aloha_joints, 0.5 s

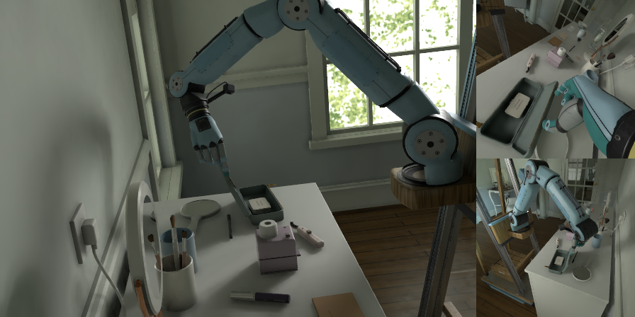R joints 18 35 -7 90 29 86 -129, 728 -194 137, -19 -3 -98, -13 99 0, 41, tips 15 8 125, 15 84 126, 6 44 74, -10 40 66, -22 39 60. Torso joints 540. Camera 722 1197 627, -2 -95 -32, -99 6 -11
[0.321, 0.617, -0.121, 1.574, 0.507, 1.497, -2.251, 0.43, 0.015, 0.008, 0.125, 0.015, 0.084, 0.126, 0.006, 0.044, 0.074, -0.010, 0.040, 0.066, -0.022, 0.039, 0.060, 0.540]

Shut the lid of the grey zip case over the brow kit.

[0.325, 0.650, -0.119, 1.617, 0.500, 1.449, -2.275, 0.35, 0.015, 0.011, 0.125, 0.015, 0.082, 0.125, 0.007, 0.044, 0.074, -0.010, 0.041, 0.066, -0.021, 0.040, 0.060, 0.540]
